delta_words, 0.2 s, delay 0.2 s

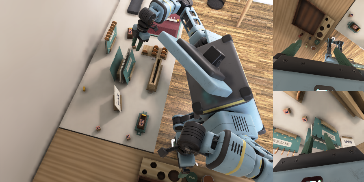R 46 1081 1042, -25 95 -17, 53 -1 -85, 38. L 200 902 306, 0 100 0, -5 0 100, 110. Base. Camera 1238, 4 83 56, 100 -5 0

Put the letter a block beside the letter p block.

R left 6 down 46 away 60 tipnear 1 cw 6 tipleft 2 L right 0 tipaway 0 B500500500
